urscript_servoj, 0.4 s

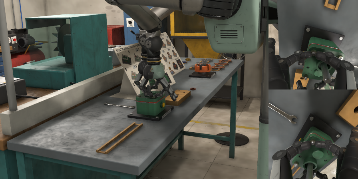R joints 93 26 -111 109 -71 -5 -46, 460 -105 93, 1 -1 -100, -80 -60 0, 7, tips 0 -14 129, 23 93 137, 0 11 130, -23 91 138. L joints 100 5 -118 112 -61 -2 25, 390 -7 92, 1 0 -100, 98 18 1, 8, tips 0 14 129, 23 -92 137, 0 -11 130, -23 -92 138. Torso joints 832. Base. Camera -187 1353 511, 43 -87 -25, -90 -43 -4
servoj([1.6155, 0.4560, -1.9304, 1.8951, -1.2390, -0.0802, -0.7958]) # right
rq_move(241) # right
set_thumb([0.000, -0.014, 0.129]) # right
set_index([0.023, 0.093, 0.137]) # right
set_middle([0.000, 0.011, 0.130]) # right
set_ring([-0.023, 0.091, 0.138]) # right
servoj([1.7399, 0.0871, -2.0631, 1.9556, -1.0698, -0.0313, 0.4282]) # left
rq_move(239) # left
set_thumb([0.000, 0.014, 0.129]) # left
set_index([0.023, -0.092, 0.137]) # left
set_middle([0.000, -0.011, 0.130]) # left
set_ring([-0.023, -0.092, 0.138]) # left
set_torso([0.832])
set_base([0.000, 0.000, 0.0000])

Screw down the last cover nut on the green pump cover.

servoj([1.6084, 0.4572, -1.9193, 1.8912, -1.2501, -0.0808, -0.6969]) # right
rq_move(255) # right
set_thumb([0.000, -0.007, 0.125]) # right
set_index([0.023, 0.087, 0.142]) # right
set_middle([0.000, 0.001, 0.124]) # right
set_ring([-0.023, 0.082, 0.144]) # right
servoj([1.7604, 0.0725, -2.0832, 1.9562, -1.0491, -0.0182, 0.3369]) # left
rq_move(255) # left
set_thumb([0.000, 0.007, 0.125]) # left
set_index([0.023, -0.083, 0.142]) # left
set_middle([0.000, 0.001, 0.123]) # left
set_torso([0.830])
set_base([0.000, 0.000, -0.0001])
